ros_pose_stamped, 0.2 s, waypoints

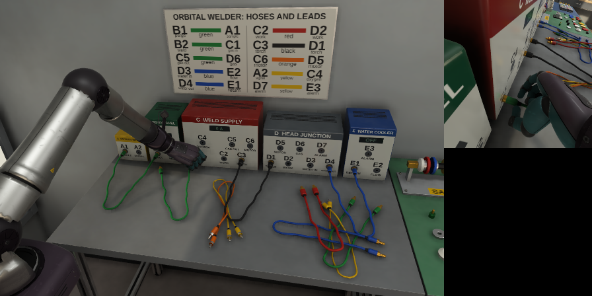R 718 -188 34, 43 -1 -90, -1 -100 0, 8, tips 18 30 106, 18 63 108, 7 44 72, -10 41 65, -21 39 59. Base. Camera -316 -541 761, 83 19 -53, 20 -98 -5
pose: {position: {x: 0.7182, y: -0.1881, z: 0.0341}, orientation: {x: 0.975, y: -0.006, z: 0.221, w: 0.003}}
gripper: {position: 0.0084}
thumb: {thumb_x: 0.0180, thumb_y: 0.0304, thumb_z: 0.1061}
index: {index_x: 0.0180, index_y: 0.0635, index_z: 0.1077}
middle: {middle_x: 0.0066, middle_y: 0.0441, middle_z: 0.0719}
ring: {ring_x: -0.0100, ring_y: 0.0406, ring_z: 0.0652}
little: {little_x: -0.0214, little_y: 0.0392, little_z: 0.0589}
base: {forward: 0.0000, left: 0.0000, turn_left: 0.000}

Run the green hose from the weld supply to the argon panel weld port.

pose: {position: {x: 0.7123, y: -0.1864, z: 0.0462}, orientation: {x: 0.975, y: -0.002, z: 0.224, w: -0.001}}
gripper: {position: 0.0048}
thumb: {thumb_x: 0.0180, thumb_y: 0.0334, thumb_z: 0.1051}
index: {index_x: 0.0180, index_y: 0.0605, index_z: 0.1067}
middle: {middle_x: 0.0066, middle_y: 0.0432, middle_z: 0.0729}
ring: {ring_x: -0.0100, ring_y: 0.0395, ring_z: 0.0652}
little: {little_x: -0.0207, little_y: 0.0396, little_z: 0.0584}
base: {forward: 0.0003, left: 0.0000, turn_left: 0.000}
